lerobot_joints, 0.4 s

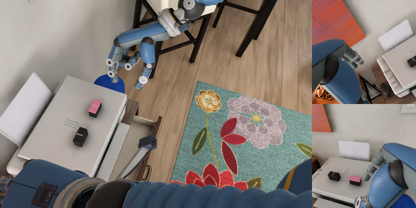R joints 121 41 27 95 -7 -6 -13, 779 -251 1008, -2 56 -83, 100 1 -2, 34, tips 26 33 198, 27 116 200, 11 70 119, -18 65 105. L joints 145 -12 1 100 18 -8 -6, 770 166 1112, 0 0 -100, -100 0 0, 154, tips 26 17 196, 37 -167 198, 7 -168 200, -22 -169 194. Torso joints 324. Camera 612 220 1701, 6 -51 -86, -95 -29 11
{"right_j1.pos": 121.5, "right_j2.pos": 40.9, "right_j3.pos": 27.5, "right_j4.pos": 94.6, "right_j5.pos": -7.0, "right_j6.pos": -5.7, "right_j7.pos": -12.6, "right_grip.pos": 22, "right_thumb_x.pos": 26.4, "right_thumb_y.pos": 32.8, "right_thumb_z.pos": 198.0, "right_index_x.pos": 26.8, "right_index_y.pos": 115.6, "right_index_z.pos": 199.6, "right_middle_x.pos": 10.8, "right_middle_y.pos": 69.7, "right_middle_z.pos": 118.6, "right_ring_x.pos": -18.1, "right_ring_y.pos": 64.8, "right_ring_z.pos": 105.4, "left_j1.pos": 144.9, "left_j2.pos": -12.0, "left_j3.pos": 1.2, "left_j4.pos": 99.8, "left_j5.pos": 18.2, "left_j6.pos": -7.7, "left_j7.pos": -6.3, "left_grip.pos": 100, "left_thumb_x.pos": 26.4, "left_thumb_y.pos": 17.3, "left_thumb_z.pos": 196.4, "left_index_x.pos": 37.1, "left_index_y.pos": -167.1, "left_index_z.pos": 198.5, "left_middle_x.pos": 7.1, "left_middle_y.pos": -167.7, "left_middle_z.pos": 199.6, "left_ring_x.pos": -22.1, "left_ring_y.pos": -168.6, "left_ring_z.pos": 193.7, "t1.pos": 324.2}

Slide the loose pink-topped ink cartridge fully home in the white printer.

{"right_j1.pos": 102.9, "right_j2.pos": 46.6, "right_j3.pos": 47.0, "right_j4.pos": 83.6, "right_j5.pos": -6.6, "right_j6.pos": -11.1, "right_j7.pos": -18.8, "right_grip.pos": 25, "right_thumb_x.pos": 26.7, "right_thumb_y.pos": 30.1, "right_thumb_z.pos": 197.7, "right_index_x.pos": 26.1, "right_index_y.pos": 119.0, "right_index_z.pos": 199.6, "right_middle_x.pos": 10.8, "right_middle_y.pos": 70.0, "right_middle_z.pos": 119.9, "right_ring_x.pos": -18.1, "right_ring_y.pos": 64.8, "right_ring_z.pos": 106.4, "left_j1.pos": 144.9, "left_j2.pos": -11.8, "left_j3.pos": 1.2, "left_j4.pos": 99.7, "left_j5.pos": 18.1, "left_j6.pos": -7.8, "left_j7.pos": -6.4, "left_grip.pos": 100, "left_thumb_x.pos": 26.4, "left_thumb_y.pos": 17.3, "left_thumb_z.pos": 196.4, "left_index_x.pos": 37.1, "left_index_y.pos": -167.1, "left_index_z.pos": 198.5, "left_middle_x.pos": 7.1, "left_middle_y.pos": -167.7, "left_middle_z.pos": 199.6, "left_ring_x.pos": -22.1, "left_ring_y.pos": -168.6, "left_ring_z.pos": 193.7, "t1.pos": 324.2}
